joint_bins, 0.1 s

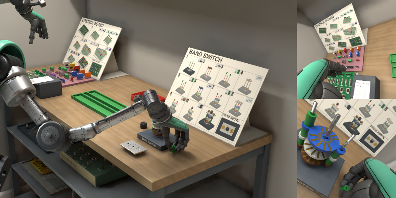R joints -14 42 79 81 52 -82 -28, 195 -770 864, 0 0 -100, 83 -56 0, 4, tips 16 39 124, 22 58 125, 4 57 126, -13 52 121, -28 53 109. L joints 121 13 -81 90 -105 95 -105, 506 -67 1127, 0 0 -100, -100 0 0, 96, tips 15 12 123, 21 -106 124, 4 -106 125, -13 -107 122, -28 -104 102. Torso joints 211. Base. Camera -1091 -1107 1525, 89 30 -34, 32 -95 1

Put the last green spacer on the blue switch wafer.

127 132 131 129 129 122 131 0 128 128 128 128 128 128 128 128 128 128 128 128 128 128 128 128 128 128 128 128 128 128 255 128 128 128 128 128 128 128 128 128 128 128 128 128 128 128 128 128 128 128
